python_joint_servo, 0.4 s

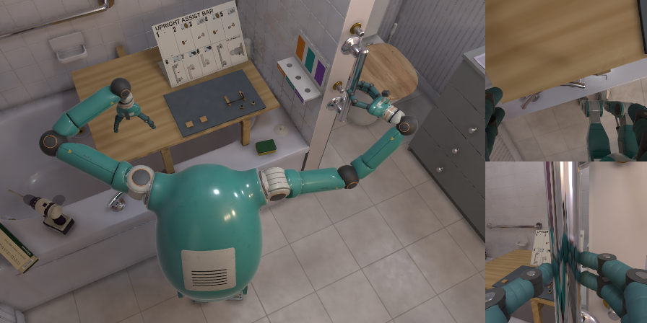R joints 36 71 79 80 -64 100 -121, 388 -562 1168, 75 66 0, 66 -75 1, 24, tips 0 -21 145, 12 21 146, -12 20 146. L joints 127 99 -69 123 -64 100 -34, 398 292 973, 0 0 -100, 1 -100 0, 126, tips 0 75 145, 12 -74 147, -12 -74 147. Torso joints 339. Base. Camera -623 -63 2329, 52 -5 -85, -6 -100 2
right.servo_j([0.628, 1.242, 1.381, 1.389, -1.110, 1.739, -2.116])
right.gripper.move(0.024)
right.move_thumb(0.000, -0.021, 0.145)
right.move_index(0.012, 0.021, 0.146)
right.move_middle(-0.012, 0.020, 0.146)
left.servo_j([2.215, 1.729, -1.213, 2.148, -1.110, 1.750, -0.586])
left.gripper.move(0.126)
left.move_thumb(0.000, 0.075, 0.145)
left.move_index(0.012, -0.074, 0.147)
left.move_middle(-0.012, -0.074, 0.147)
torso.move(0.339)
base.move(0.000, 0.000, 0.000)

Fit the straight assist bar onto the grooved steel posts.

right.servo_j([0.635, 1.253, 1.368, 1.359, -1.128, 1.719, -2.143])
right.gripper.move(0.010)
right.move_thumb(0.000, 0.009, 0.130)
right.move_index(0.012, -0.003, 0.136)
right.move_middle(-0.012, -0.004, 0.136)
left.servo_j([2.216, 1.730, -1.212, 2.148, -1.110, 1.750, -0.586])
